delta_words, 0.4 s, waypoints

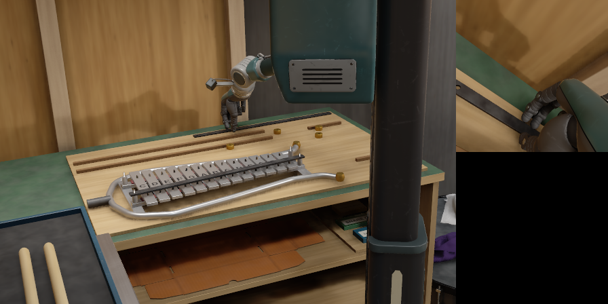R -23 668 1915, -1 100 4, -34 -4 94, 12, tips 15 33 125, 24 61 125, 6 60 126, -10 41 66, -21 39 59. Base. Camera 692, -2 37 93, 100 5 0

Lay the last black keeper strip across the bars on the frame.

R right 0 close 9t501506498i499495499m500497498r500500499l500500499 B500500500
